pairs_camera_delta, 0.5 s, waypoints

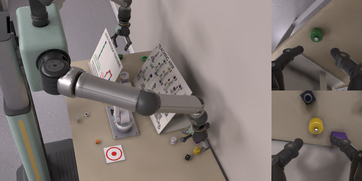R 305 257 1685, 15 61 78, -52 -62 59, 49, tips 0 -35 145, 23 98 133, 0 32 146, -23 98 133. L -91 -272 2168, -12 81 57, 88 36 -33, 49, tips 0 35 145, 23 -101 131, 0 -32 147, -23 -101 131. Base. Camera 1432, 3 -71 -71

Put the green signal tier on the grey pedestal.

R: position x=+0 y=+0 z=+0 rotation rx=+0.1 ry=+0.0 rz=+0.0 grip=+1 thumb thumb_x=+0 thumb_y=+0 thumb_z=+0 index index_x=+0 index_y=+4 index_z=-4 middle middle_x=+0 middle_y=+0 middle_z=+0 ring ring_x=+0 ring_y=+4 ring_z=-4 | L: position x=-5 y=+46 z=+39 rotation rx=-0.7 ry=-0.4 rz=+0.3 thumb thumb_x=+0 thumb_y=+0 thumb_z=+0 index index_x=+0 index_y=-2 index_z=-1 middle middle_x=+0 middle_y=+1 middle_z=+0 ring ring_x=+0 ring_y=-2 ring_z=-1 | base forward=+0 left=+0 turn_left=+0.0
